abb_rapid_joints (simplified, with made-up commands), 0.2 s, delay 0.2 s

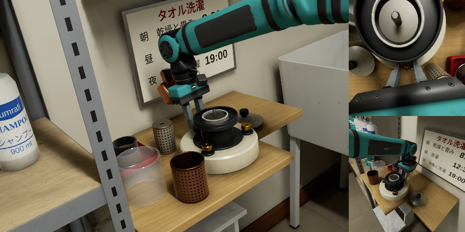R joints -4 17 90 0 81 3, 789 58 74, -14 0 -99, -3 100 0, 31. Camera 59 667 518, 74 -54 -40, -64 -75 -16
MoveAbsJ [-4.4,17.2,89.5,0.5,80.8,2.8], v10, fine, tool0;
g_MoveTo 31.2;

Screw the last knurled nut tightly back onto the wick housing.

MoveAbsJ [-6.3,16.5,90.4,-4.7,79.2,-34.6], v150, fine, tool0;
